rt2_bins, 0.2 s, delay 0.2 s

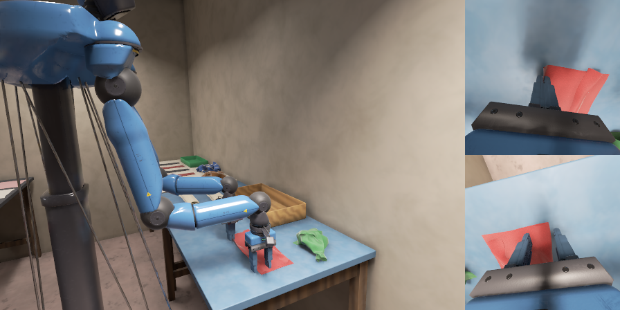R 465 -260 14, 0 0 -100, -100 -4 0, 45. L 448 -24 16, 0 1 -100, 100 5 0, 2. Base. Camera 92 -985 541, 36 92 -17, 93 -37 -4

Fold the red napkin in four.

0 127 128 128 128 128 128 164 128 128 128 128 128 128 242 128 128 128
